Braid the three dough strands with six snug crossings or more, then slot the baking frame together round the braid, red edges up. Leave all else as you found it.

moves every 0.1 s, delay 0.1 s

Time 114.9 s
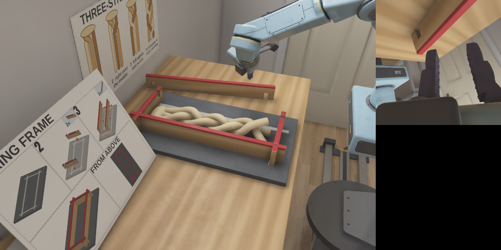C539 R552642493517588544439474575030e612561444

R472501502489519515500
R472501502490519515500
R471501502490519516500e490504513
R471501502490519516500e491504512
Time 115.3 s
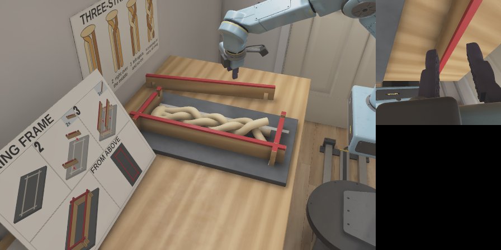C539 R539643493507596526469478592030e606562452

R469500502489519516500e491504513
R470500503490518515500
R473500503491516514500
R477500502492514512500
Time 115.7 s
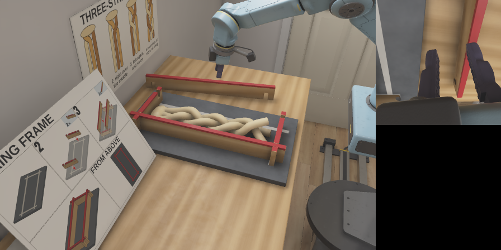C539 R526643494490599511499489599030e602564457

R482499502494511509500
R486500501496508507500
R491500501497506505500
R495500501498503503500
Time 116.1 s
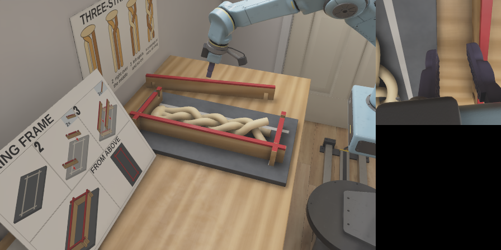C539 R519642495478598505516499599030e600565460

R498500500
hold
hold
R503508510
R505517521
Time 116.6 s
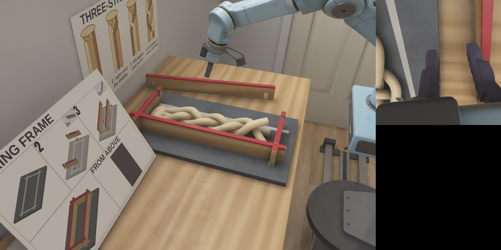C539 R518642495477597504517500599030e600565461

R507524529501501501500
R507527529
R505528521e490512511
R503528514
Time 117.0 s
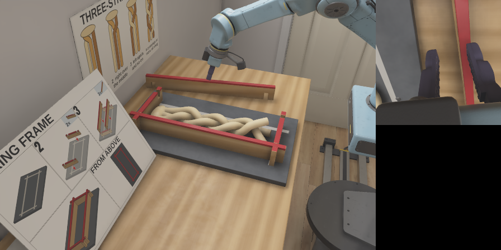C539 R520652505476597505518500598030e597567466

R502523506
R502515505
R501508503
hold
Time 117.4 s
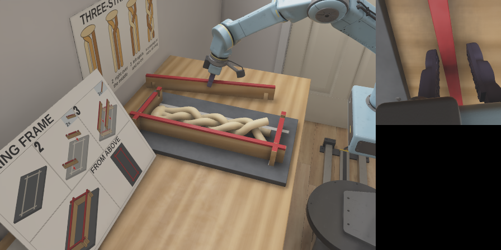C539 R521662510476597505518500598030e593572469

hold
R500499500500500500470
hold
hold
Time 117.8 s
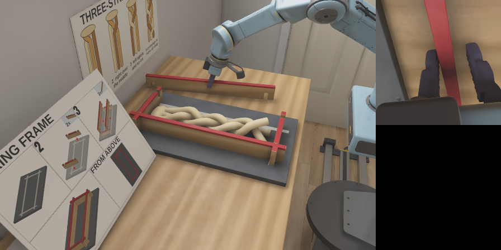C539 R521662510476597505518500598027e593572469

hold
hold
hold
R500498500
R500487500
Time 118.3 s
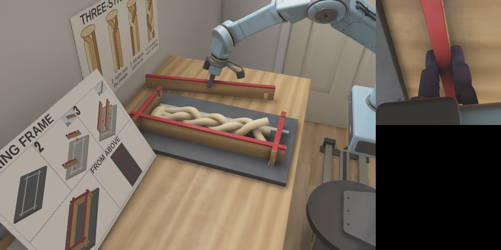C539 R521662510476597505518500598014e593572469

R500473500
R500460498
R500454493
R501457481500502500500e516483483
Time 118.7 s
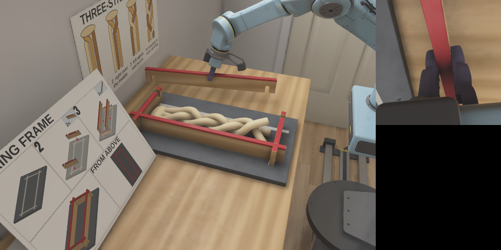C539 R521652509476597505518500598014e596567469

R502468468500505500500
R502483456500506500500
R503494452500507500500
R504499449500507500500
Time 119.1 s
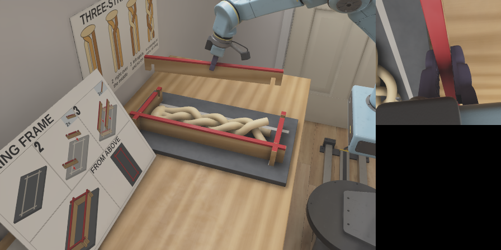C539 R522638497477597506524500597014e603562459

R504500453500506500500
R503502461500505500500
R502504468500504500500e507507476
R501505476e504507482
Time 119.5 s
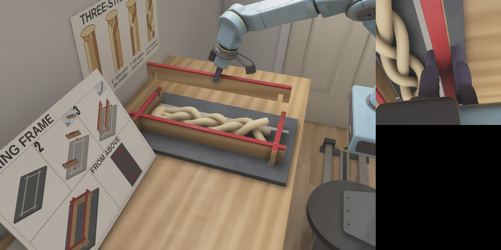C539 R524639477477597508534500594014e608563446

R502504482
R501503489
R501503493
R500502496
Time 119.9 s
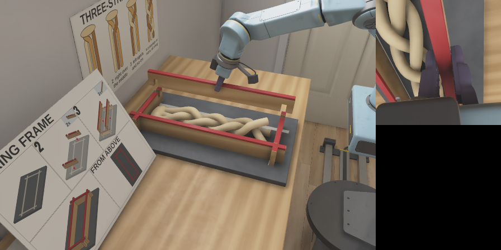C539 R525641469478597509535500594014e610565440

R500500498
hold
hold
R501504500
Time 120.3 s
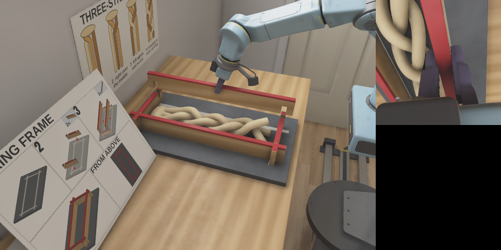C539 R525641468478597509535500594014e610565440

R501510499
R501513499
R500514500
R500512500500500501500
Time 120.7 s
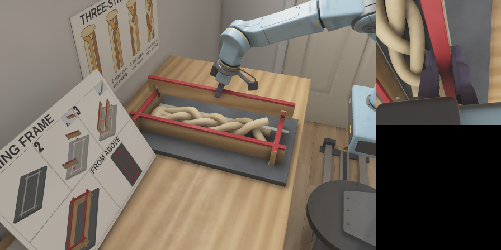C539 R525646467478597509535500594014e609567439

R500510500
R501505500
hold
hold
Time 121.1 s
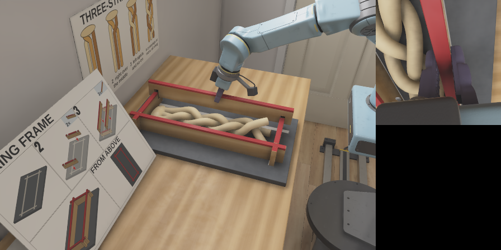C539 R525650467477597509535500594014e608568439

R500499500
R500500500
R500501500
R500503500499499500500
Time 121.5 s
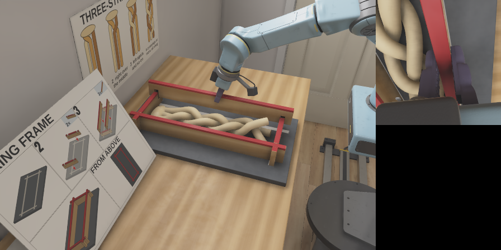C539 R525650467477597509535500594014e608568439

R500505500
R500506501
R500506500
R500506500
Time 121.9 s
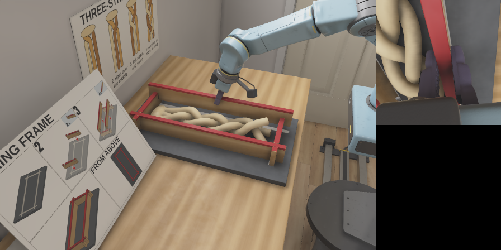C539 R525652468477597507535501594014e607569440

hold
hold
hold
R500504500
R500510500
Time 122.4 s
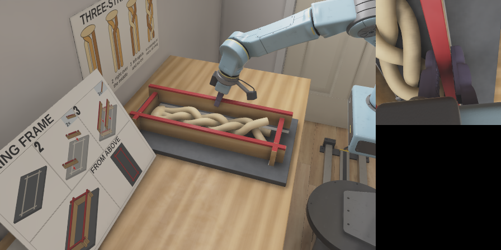C539 R525654467477597507534501594014e607569440

R500512500
R501510500
R501505500
hold
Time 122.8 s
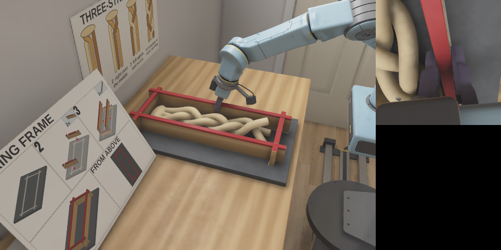C539 R525658467477597507534501594014e605571439

R500501500e499504497
hold
hold
R500502500500500499510
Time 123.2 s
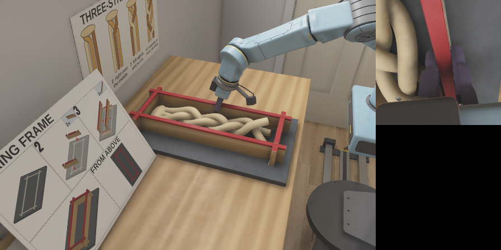C539 R525658467477597507534501594014e605572439

R500502500500500499507
hold
hold
R500499500
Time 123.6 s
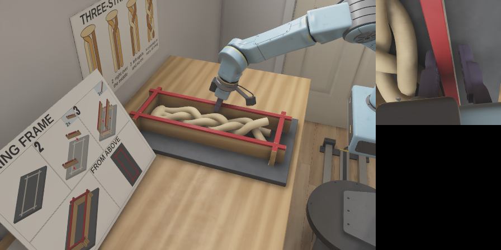C539 R525659467478597507534501594021e605573439

R500498499
R499496498
R499489498
R500480499
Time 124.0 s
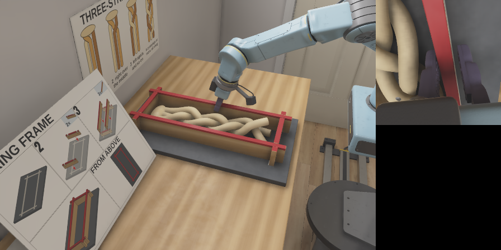C539 R525658467478597507534501594021e605572439

R502469501
R505462505
R517461516
R531465526500500500540
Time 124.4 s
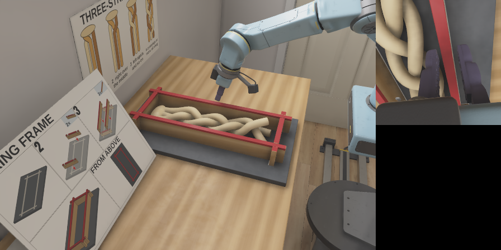C539 R526646468478597508534501594021e609566440

R538470531500500500540e528465512
R537474530500500500540
R530478526500500500540
R524482521500500500529
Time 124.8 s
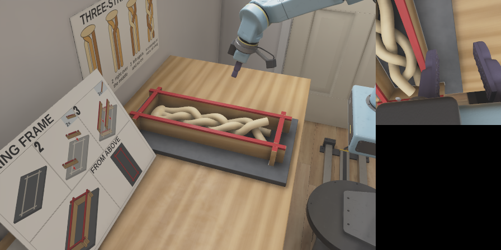C539 R540632480477597507534501594044e621551446

R517488514
R511493509
R505497505
hold
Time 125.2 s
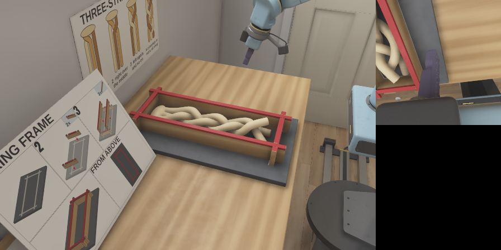C539 R548626487477597507534501594072e627544451

R500500500
hold
hold
hold
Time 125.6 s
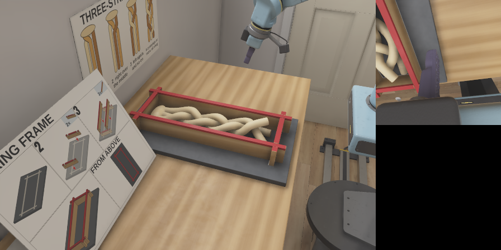C539 R549626488477597508534501594072e627544451

hold
hold
hold
hold
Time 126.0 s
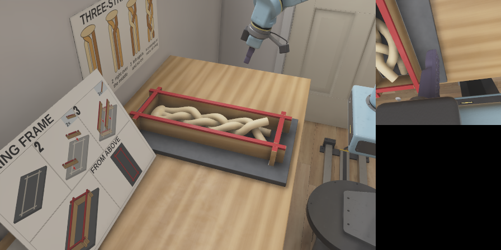C539 R548626488477597508534501594072e627544451

done
